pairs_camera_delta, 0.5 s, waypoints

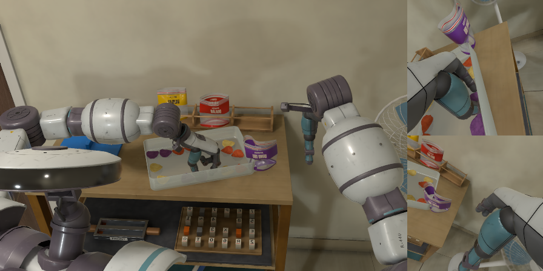R 301 21 1197, 4 82 58, 18 -57 80, 119, tips 21 -14 152, 30 130 154, 6 130 155. L 4 125 1418, 0 83 56, -94 20 -29, 13, tips 22 -35 153, 23 -81 155, 9 -55 93. Camera 947, -4 -82 -58

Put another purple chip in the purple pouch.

R: position x=+0 y=+0 z=+0 thumb thumb_x=+0 thumb_y=+0 thumb_z=+0 index index_x=+0 index_y=+0 index_z=+0 middle middle_x=+0 middle_y=+0 middle_z=+0 | L: position x=-6 y=+1 z=-2 rotation rx=+0.0 ry=+0.2 rz=-0.2 grip=-12 thumb thumb_x=+0 thumb_y=-8 thumb_z=+0 index index_x=+1 index_y=+8 index_z=+0 middle middle_x=+0 middle_y=+0 middle_z=+0
